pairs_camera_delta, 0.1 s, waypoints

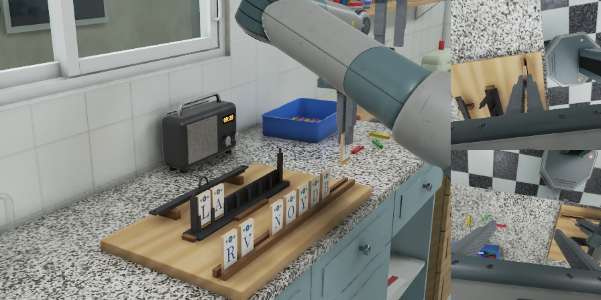R 414 -266 1438, 2 95 30, -58 26 -77, 128. L 280 -27 1326, 2 95 31, 81 16 -56, 6. Base. Camera 531, -2 -95 -30

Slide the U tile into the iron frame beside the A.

R: position x=+0 y=+0 z=+0 rotation rx=+0.1 ry=+0.0 rz=+0.0 | L: position x=-121 y=-15 z=-78 rotation rx=-0.6 ry=+0.2 rz=+0.5 grip=-6 | base forward=+0 left=+1 turn_left=+0.0
